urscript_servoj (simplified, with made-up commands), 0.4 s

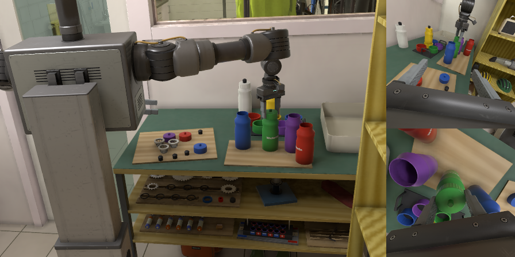R joints 94 74 -108 79 -76 4 64, 429 -631 174, 0 -1 -100, -53 85 0, 57. L joints 63 17 -109 113 15 -19 -122, 397 -154 234, 18 -97 -17, -98 -18 0, 96. Torso joints 927. Base. Camera -1134 -446 830, 91 8 -41, 6 -100 -7
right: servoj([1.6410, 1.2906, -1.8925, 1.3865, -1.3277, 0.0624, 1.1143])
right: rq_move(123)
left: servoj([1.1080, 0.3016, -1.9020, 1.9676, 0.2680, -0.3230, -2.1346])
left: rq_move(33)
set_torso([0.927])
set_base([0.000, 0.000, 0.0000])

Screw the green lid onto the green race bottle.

right: servoj([1.5384, 1.2945, -1.7787, 1.3606, -1.3344, 0.0486, 2.0257])
right: rq_move(145)
left: servoj([1.1105, 0.2961, -1.9005, 1.9598, 0.2637, -0.3222, -2.1273])
set_base([0.000, 0.000, 0.0002])
